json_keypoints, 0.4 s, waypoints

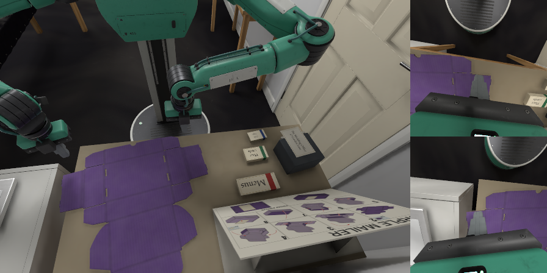R 492 -337 90, 0 0 -100, -21 98 0, 0. L 463 51 88, 0 0 -100, 8 100 0, 0. Base. Camera 887 5 670, -53 16 -83, 22 98 4
{"right": {"points": [492.1, -337.8, 210.3, 493.8, -347.1, 90.3, 489.5, -327.6, 90.4]}, "left": {"points": [463.9, 50.7, 208.5, 464.1, 60.7, 88.5, 462.6, 40.8, 88.5]}, "base": [0.0, 0.0, 0.000]}

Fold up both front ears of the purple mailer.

{"right": {"points": [491.9, -337.8, 181.4, 493.6, -347.1, 61.4, 489.3, -327.6, 61.4]}, "left": {"points": [464.2, 49.4, 181.3, 464.4, 59.4, 61.3, 462.9, 39.5, 61.3]}, "base": [0.1, 0.0, 0.000]}
